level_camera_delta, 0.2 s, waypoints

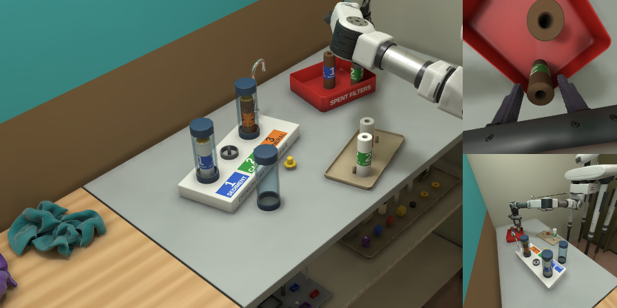R 296 993 1799, 0 100 1, -2 -1 100, 54. Base. Camera 1949, -5 59 81, 100 8 0

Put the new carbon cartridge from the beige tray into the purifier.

R500482499500497500500 B500500500
